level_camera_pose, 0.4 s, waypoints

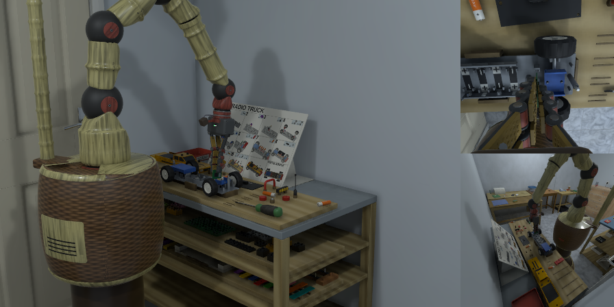R -53 590 2132, -9 99 -9, 69 0 -73, 1. Camera 697, 0 25 97, 100 1 0
R487647783491599491569500427001

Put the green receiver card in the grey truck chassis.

R487648783491599491569500427000
